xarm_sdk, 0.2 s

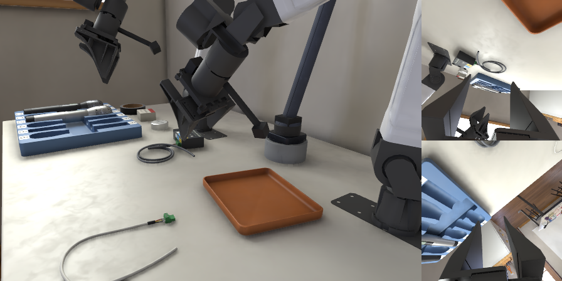R 337 -298 180, 51 24 -83, 26 88 41, 44. L 230 -27 97, 8 -69 -72, 96 25 -13, 75. Camera 535 490 277, -51 -80 -32, -84 54 1
right.set_servo_cartesian([337.1, -298.4, 180.2, 153.7, 22.7, 152.8])
right.set_gripper_position(499)
left.set_servo_cartesian([230.2, -27.0, 97.1, -169.8, 43.2, 111.7])
left.set_gripper_position(850)

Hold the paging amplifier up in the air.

right.set_servo_cartesian([342.1, -297.3, 186.2, 151.0, 17.8, 148.5])
left.set_servo_cartesian([213.9, -71.2, 98.3, -174.3, 41.5, 100.5])
